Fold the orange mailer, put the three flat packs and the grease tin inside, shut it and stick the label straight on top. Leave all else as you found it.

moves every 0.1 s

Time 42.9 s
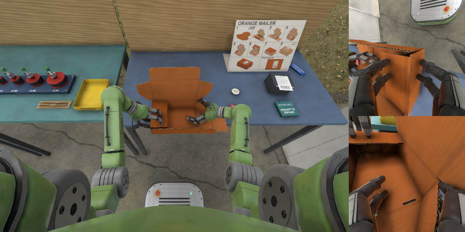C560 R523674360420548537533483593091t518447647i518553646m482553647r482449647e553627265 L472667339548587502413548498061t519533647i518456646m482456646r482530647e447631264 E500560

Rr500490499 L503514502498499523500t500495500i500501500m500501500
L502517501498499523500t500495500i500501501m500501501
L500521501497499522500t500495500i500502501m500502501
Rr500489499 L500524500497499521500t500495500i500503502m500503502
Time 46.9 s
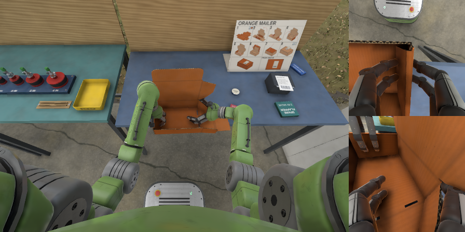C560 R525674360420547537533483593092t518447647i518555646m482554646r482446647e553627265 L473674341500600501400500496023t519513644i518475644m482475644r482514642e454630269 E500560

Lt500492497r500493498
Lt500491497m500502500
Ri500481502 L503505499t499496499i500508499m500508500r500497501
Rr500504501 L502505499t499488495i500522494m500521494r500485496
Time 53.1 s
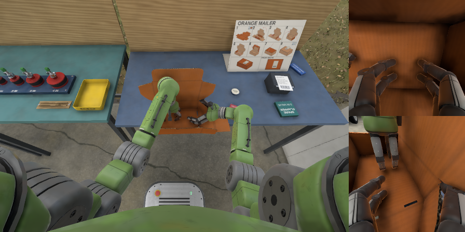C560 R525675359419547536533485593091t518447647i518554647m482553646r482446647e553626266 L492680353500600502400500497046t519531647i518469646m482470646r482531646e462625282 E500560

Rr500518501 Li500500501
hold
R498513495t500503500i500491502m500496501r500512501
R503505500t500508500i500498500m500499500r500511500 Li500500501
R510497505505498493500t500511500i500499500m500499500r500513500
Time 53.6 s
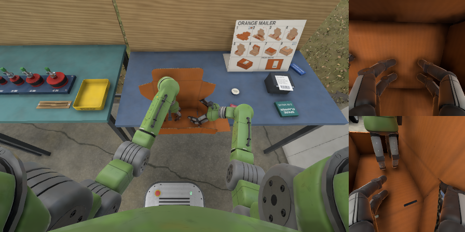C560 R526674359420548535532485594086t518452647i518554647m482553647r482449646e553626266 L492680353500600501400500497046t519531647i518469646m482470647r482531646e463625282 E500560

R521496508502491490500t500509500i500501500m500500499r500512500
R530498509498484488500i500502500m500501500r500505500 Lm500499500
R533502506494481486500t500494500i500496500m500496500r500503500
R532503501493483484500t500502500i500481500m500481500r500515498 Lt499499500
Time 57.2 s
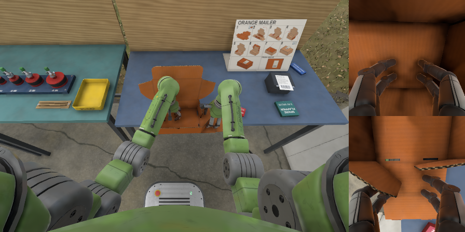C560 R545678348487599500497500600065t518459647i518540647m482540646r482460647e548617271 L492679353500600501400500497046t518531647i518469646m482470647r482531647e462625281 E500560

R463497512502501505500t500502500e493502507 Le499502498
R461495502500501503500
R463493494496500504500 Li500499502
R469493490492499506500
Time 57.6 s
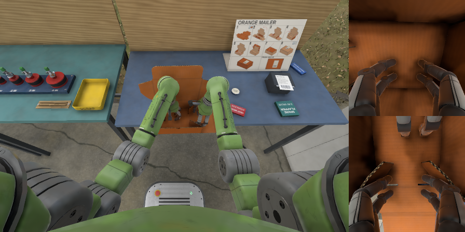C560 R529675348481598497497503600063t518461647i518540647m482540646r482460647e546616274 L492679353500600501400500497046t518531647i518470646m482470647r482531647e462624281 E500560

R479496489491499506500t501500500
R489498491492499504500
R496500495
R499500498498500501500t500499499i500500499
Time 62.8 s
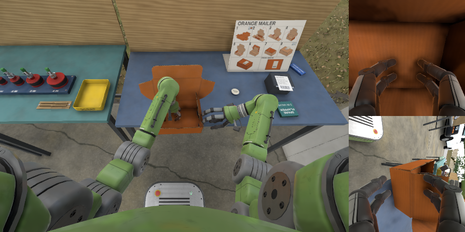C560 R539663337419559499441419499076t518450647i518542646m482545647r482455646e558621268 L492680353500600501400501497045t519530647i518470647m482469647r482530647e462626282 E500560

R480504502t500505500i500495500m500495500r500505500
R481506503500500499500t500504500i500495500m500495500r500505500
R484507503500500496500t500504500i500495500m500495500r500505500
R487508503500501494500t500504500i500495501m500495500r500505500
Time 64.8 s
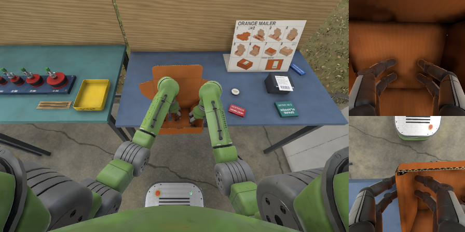C560 R531674341497600500400497498031t518476645i518523645m482523645r482478645e544625266 L492680353501600501400501497046t518531646i518469646m482469647r482530646e463626281 E500560

R503504502500500496500t500504500i500494499m500494499r500505500
Rt500504499i500494499m500493499r500506499 Lr500499501
Rt500505500i500493499m500492499r500507499
R500500500t500506499i500492498m500491498r500508498 L500500500500500500500
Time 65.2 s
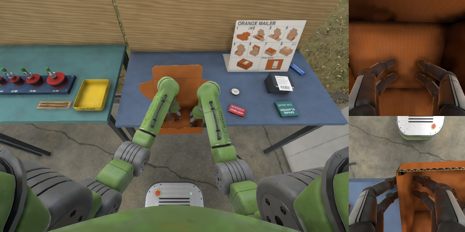C560 R531675341499600500400499498022t518481645i518519645m482519645r482482645e544625267 L492680353501600501400501497046t518531647i518469647m482469647r482530647e463626282 E500560

Rt500506499i500491498m500490498r500509498
Rt500506498i500490497m500489497r500511497
Rt500507498i500489497m500488496r500512496 Lt500499500i500499500r500501500
Rt500508497i500488496m500487495r500513495
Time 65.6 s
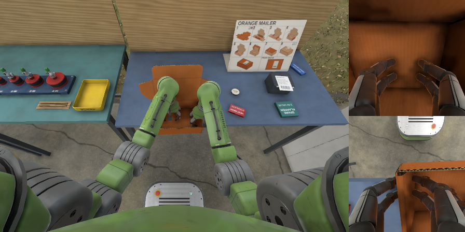C560 R531675341499600500400499498020t518481645i518517645m482518645r482482645e544625266 L492680352501600501400501497047t518531647i518468648m482469647r482530647e462625281 E500560

Rt500509497i500487496m500486495r500514495 Li500500499
Rt500510496i500487495m500486494r500516494
Ri500486494m500485494r500517493 Lr500501499
Rt500511496i500485494m500483494r500518493 Lt501500499
Rt500512495i500484493m500482493r500519492 Li500501500
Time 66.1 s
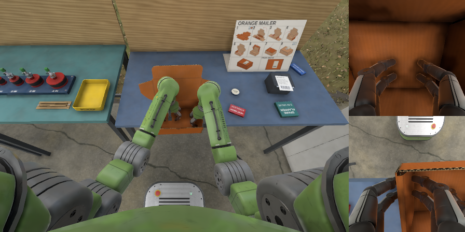C560 R531675341499600500400499498019t518482645i518516645m482517645r482482645e544625265 L492680352501600501400501497046t518530647i518469647m482469647r482530646e462625280 E500560

Rt500513495i500483493r500520492
Rt500514494i500482492m500480492r500521491
Rt500514494i500481492m500479491r500522490
R500500500t500515493i500479490m500478490r500523489 Lr500500501
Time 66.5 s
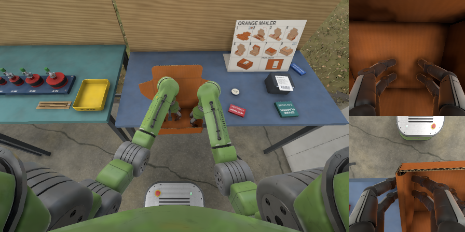C560 R531675341499600500400499498018t518482645i518516644m482516645r482483645e544625265 L492680352501600501400501497046t519531646i518469647m482469647r482531646e462626281 E500560

R500501500t500516493i500478490m500477489r500524488
R500502501t500516493r500525488
R500501501
R501501501t500511495i500485493m500484493r500520491 L499490499
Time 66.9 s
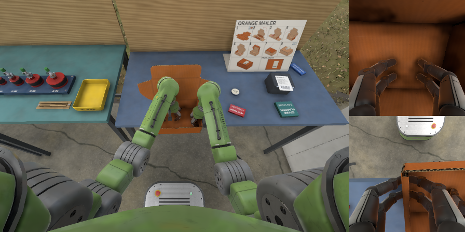C560 R532676341499600500400499498004t518489642i518509642m482509642r482489642e544625266 L492680352501600501400501497045t519531646i518470647m482469647r482531647e462626281 E500560

R501501501t500512494i500484492m500483492r500521490 L499473497r500499500
R501502500500500499500t500513494i500482491m500481491r500522489 L498460496
R501502500i500481490m500480489r500522488 L498458495499501501500
R501503499 L495460494499501499500
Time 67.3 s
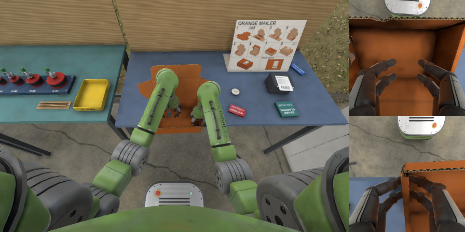C560 R532676342500600500400500498004t518489642i518509642m482510642r482490642e544625267 L491666351501600501400501497045t519531646i518470647m482469647r482530647e463620281 E500560

L491463492499501497500
L484468487499500493500
L477472482499500490500
Re500502500 L480481484499500491500e484487482
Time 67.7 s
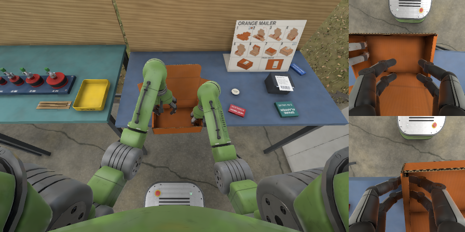C560 R532676342500600500400500498004t518489642i518509642m482510642r482490642e544625267 L485652346510599501401510498045t519531646i518470647m482469647r482530647e457615276 E500560

L491491492
hold
hold
hold
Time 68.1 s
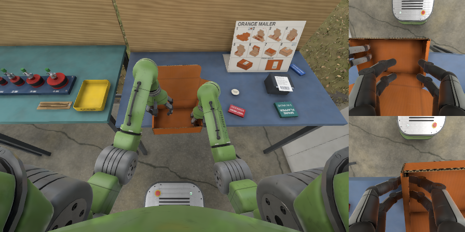C560 R532677342500600500400500498004t518489642i518509642m482510642r482490642e544626267 L483651344514599500401514498045t519531646i518470647m482469647r482530647e456613273 E500560

hold
L499500499
L498500498
hold
L500499499
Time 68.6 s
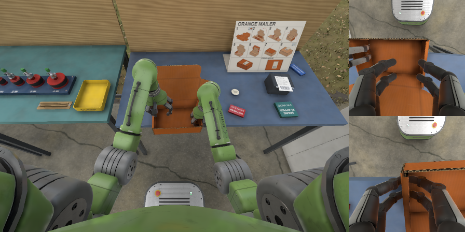C560 R532677342500600500400500498004t518489642i518509642m482510642r482490642e544626267 L483651344514599500401514498045t519531646i518470647m482469647r482530647e456613273 E500560

hold
hold
B501499500
B507496500
B518490500
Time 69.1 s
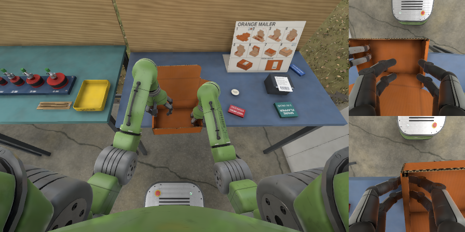C560 R532677343500600500400500498004t518489642i518509642m482510642r482490642e544626268 L483650344514599501401514498045t519531646i518470647m482469647r482530647e456613274 E500560

B530484500
R503503504 B540478500
Rt500513493i500482491m500480490 B547474501
B551471501
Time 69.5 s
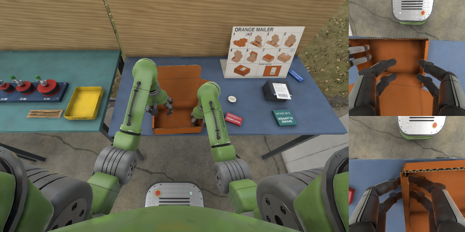C560 R533677343500600500400500498004t518489642i518509642m482510642r482490642e544626268 L483650344514599501401514498045t519531646i518470647m482469647r482530647e456613274 E500560

B551471500
B548473500
B543476501
B534481501
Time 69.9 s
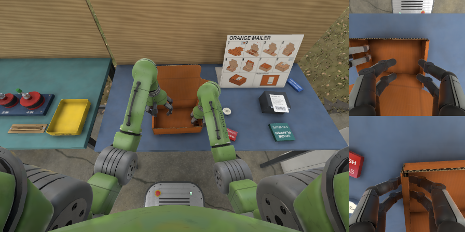C560 R532677342500600500400500498004t518489642i518509642m482510642r482490642e543626266 L482651343514599500401514498045t519531646i518470647m482469647r482530647e455613272 E500560

B524487500
B512493500
hold
hold
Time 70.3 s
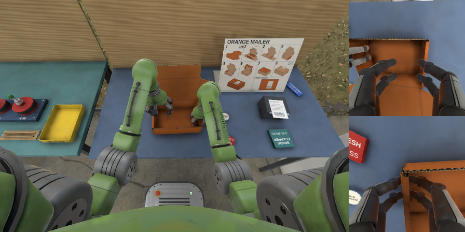C560 R532677341500600500400500498004t518489642i518509642m482510642r482490642e543626265 L482651343514599500401514498045t519531646i518470647m482469647r482530647e455613271 E500560

hold
hold
hold
hold
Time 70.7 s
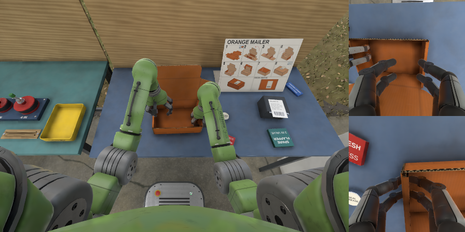C560 R532677342500600500400500498004t518489642i518509642m482510642r482490642e544626267 L483650344514599500401514498045t519531646i518470647m482469647r482530647e456613273 E500560

hold
hold
R500499499t500509496i500488495m500487494r500515493
Rt500502499i500497499m500497499r500504499
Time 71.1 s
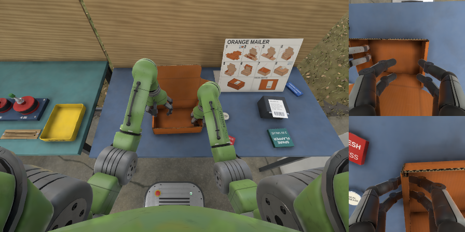C560 R532677342500600500400500498004t518489642i518509642m482510642r482490642e544626267 L483650344514599500401514498045t519531646i518470647m482469647r482530647e456613273 E500560

R500498499t500499500i500501500m500501500r500499500
Rt500499500i500501500m500501500r500499500
Rt500498500i500501500m500501500r500499500
R499495500t500498500i500502500m500502500r500498500
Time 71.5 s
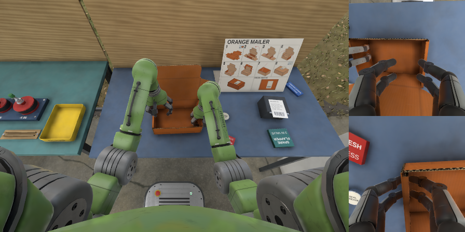C560 R532676342500600500400500498009t518487643i518511643m482512643r482488643e544626266 L483650344514599500401514498045t519531646i518470647m482469647r482530647e455613273 E500560

R499479506500499502500t500491501i500510501m500509501r500491501
R497462511500499504500t500487502i500516502m500515502r500484502
R495457513500499508500t500488503i500515503m500514503r500486503
R493463512500499512500t500492502m500510502r500490502
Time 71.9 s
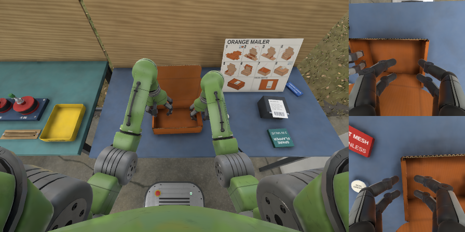C560 R531664346494600500400494497035t518474645i518525645m482525645r482475645e544620271 L483650344514599500401514498045t519531646i518470647m482469647r482530647e455613273 E500560

R488475510499499521500i500505501
R484485507498500529500t500498501
R484494506499500530500t500498501i500502501
R487500505499500525500m500501501r500499501
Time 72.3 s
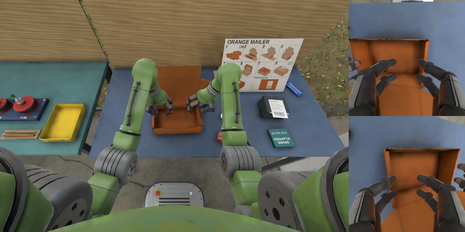C560 R524656350459591498409459496044t518470647i518530646m482530646r482470646e548616275 L483650344514599500401514498045t519531646i518470647m482469647r482530647e455613273 E500560

R491508502500500515500
R496516500
R498517499
R498515498500500500500
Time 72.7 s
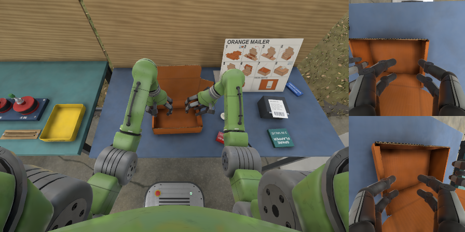C560 R521660351448585499415448496045t518469647i518531647m482530647r482474646e549618276 L483650344514599500401514498045t519531646i518470647m482469647r482530647e455613273 E500560

R498514497r500494501
Rr500492501
Rr500491502
R498508498r500489502
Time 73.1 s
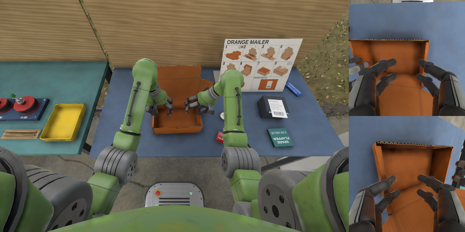C560 R521661352449586500414449496044t518471647i518531647m482530647r482477645e549619276 L483650344514599500401514498045t519531646i518470647m482469647r482530647e455613274 E500560

R498488498r500487503
R499470498r500486503
R501471499r500495501
R501487497r500503499
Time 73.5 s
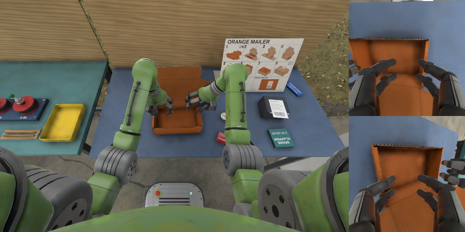C560 R521652351448585499415448496045t518469647i518531647m482530647r482464648e549614276 L483651343514599500401514498045t519531646i518470647m482469647r482530647e455613272 E500560

Rr500505499
Rr500504499
hold
hold
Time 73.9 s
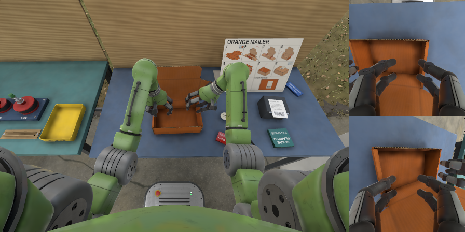C560 R521652350447585498415447497045t518469647i518531647m482530647r482469647e549614276 L483650344514599500401514498045t519531646i518470647m482469647r482530647e455613273 E500560

R500499499
hold
hold
hold
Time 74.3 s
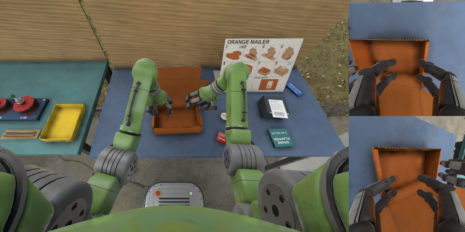C560 R521652350447585498415447497045t518469647i518531647m482530647r482469647e549614276 L483650344514599500401514498045t519531646i518470647m482469647r482530647e455613273 E500560

hold
R521502493500500497500t500498500i500502500m500503500r500498500e500501501 L478499497503500501500e493500490
R542504488500500494500t500492500i500508500m500508500r500493500 L457498494505499502500
R551505485501500493500t500487500i500513500m500513500r500487500 L448498491506499502500
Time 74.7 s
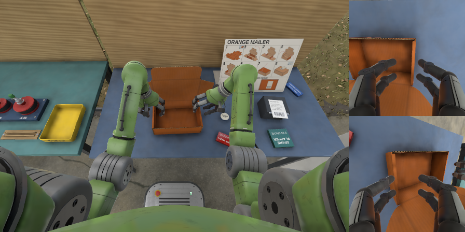C560 R533653347452588498413452496055t518464647i518535647m482535647r482465647e551615274 L471650342512599505401513497045t519531646i518470647m482469647r482530647e452614268 E500560

R552505484501500492500t500484500i500517500m500517500r500483500 L447499491506499502500
R552506485500500492500t500483500i500518500m500518500r500482500 L447499492506499502500
R552507487500500491500t500482500i500518500m500518500r500482500e509495495 L448499493506499503500
R552507487500499491500t500485500i500518500m500518500r500482500e509493495 L448499493505499503500
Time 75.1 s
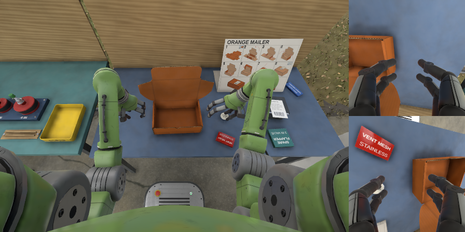C560 R555656342462592499408462496099t518442647i518557647m482557647r482443647e555614271 L449650340510598515401510497045t519531646i518470647m482469647r482530647e448618261 E500560

R552506486500499492500t500482499i500518499m500518499r500482499e509494496 L451499493505499503500
R552505485500500492500t500490500i500513499m500513499r500487499e510497497 L469499495
R552506485500500491500t500493500e510499498 L489500497501499501500
R552506486500500491500t500496500e510500499 L499499499
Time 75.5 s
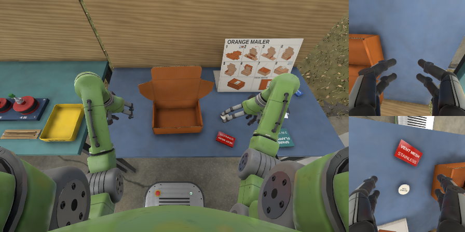C560 R578659336472596499404472496126t518428647i518573646m482573646r482427646e559612269 L438649339508598518401509496045t519531646i518470647m482469647r482530647e446620259 E500560

R552506486500500491500t500498499e511500500
R552505486501500491500e512499500
R552506486501500491500t500501500
R552506486500500491500
